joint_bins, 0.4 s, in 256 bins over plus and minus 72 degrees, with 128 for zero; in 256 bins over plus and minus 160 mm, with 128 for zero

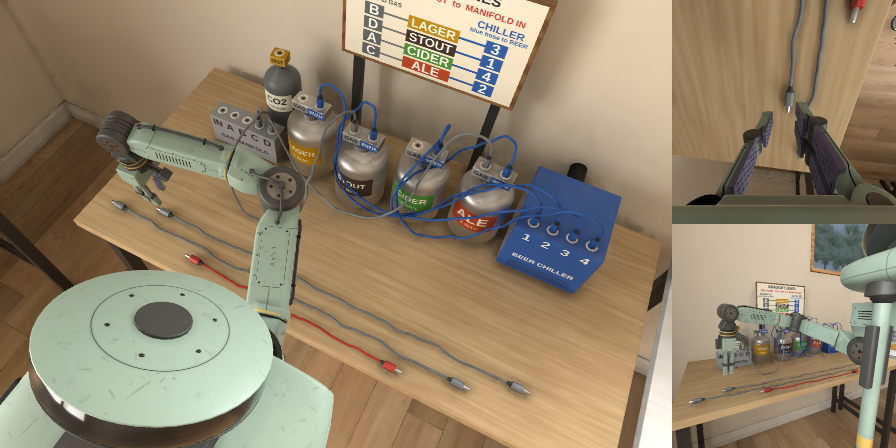R joints -14 102 -82 88 96 -97 10, 524 485 884, 9 4 -100, -99 -6 -9, 28. Torso joints 573. Base. Camera 65 -249 1950, 47 23 -85, 46 -89 1

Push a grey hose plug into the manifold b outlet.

124 124 126 120 131 126 130 60 128 128 128 128
